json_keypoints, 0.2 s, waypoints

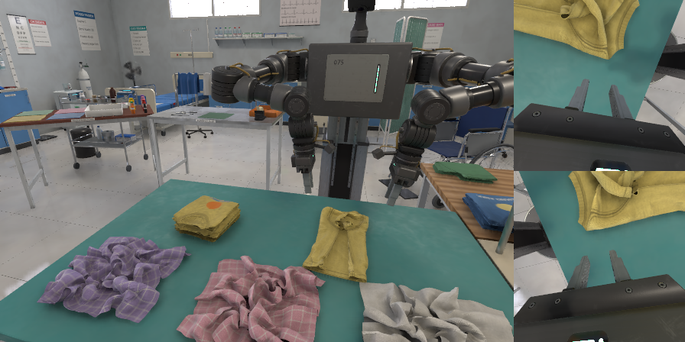R 425 -116 872, 0 17 -98, 100 -2 0, 37. L 443 133 873, 0 -17 -99, -100 2 0, 38. Base. Camera 1306 -47 1277, -89 -25 -37, -27 96 0
{"right": {"points": [424.7, -136.4, 990.4, 396.8, -114.9, 872.2, 453.7, -116.2, 872.3]}, "left": {"points": [443.6, 153.0, 991.3, 414.3, 133.3, 873.1, 472.1, 131.9, 873.1]}, "base": [0.0, 0.0, 0.000]}

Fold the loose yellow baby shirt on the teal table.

{"right": {"points": [420.6, -117.3, 983.3, 392.0, -95.1, 865.4, 448.9, -97.7, 864.8]}, "left": {"points": [439.0, 135.4, 983.6, 410.5, 116.0, 865.1, 468.3, 113.6, 865.7]}}
